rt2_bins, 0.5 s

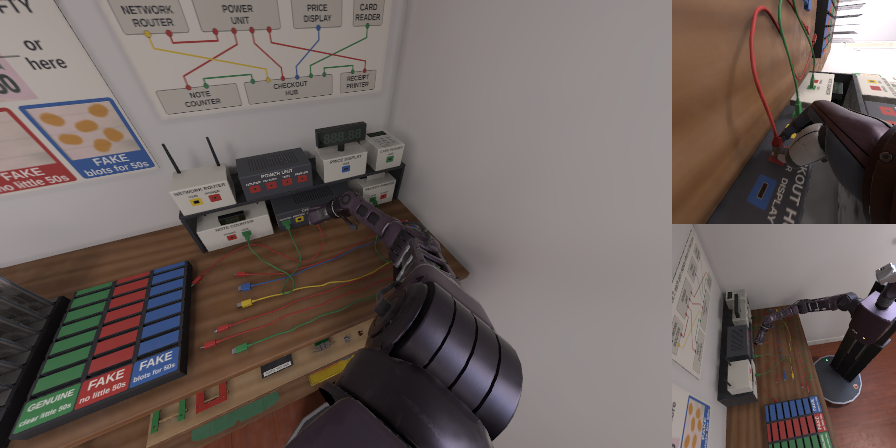R 533 -494 45, 62 -37 -69, 47 88 -5, 0, tips 13 31 104, 14 49 106, 6 38 53, -9 36 47, -18 35 43. Base. Head -52 45. Camera 100 -67 623, 44 -56 -71, -79 -61 0

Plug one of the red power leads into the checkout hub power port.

0 132 125 129 127 127 129 255 129 136 122 130 121 122 128 128 128 128 128 128 128 128 128 128 128 128 128 128
